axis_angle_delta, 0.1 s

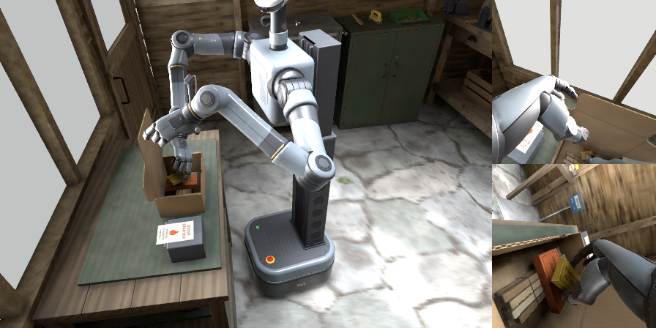R 501 163 102, 46 21 -86, -25 96 11, 33, tips 15 9 124, 26 72 125, 6 45 63, -14 42 56. L 520 256 347, 34 -61 -71, -87 -49 0, 44, tips 17 -5 124, 27 -87 125, 6 -44 75, -13 -40 66. Base. Camera 453 1160 893, -16 -77 -62, -96 26 -7

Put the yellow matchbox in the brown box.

right position: -0.3 -0.5 3.4; rotation: 0.53 0.54 -0.66 4.3; gripper: 4.1; thumb: 0.1 -0.5 0.0; index: 0.1 0.9 0.0; middle: 0.0 -0.1 0.4; ring: 0.0 -0.1 0.4
left position: 0.0 0.0 0.0; gripper: 4.4; thumb: 0.0 0.1 0.0; index: 0.0 0.0 0.0; middle: 0.0 0.0 0.0; ring: 0.0 0.0 0.0
base: 0.0 0.0 0.0
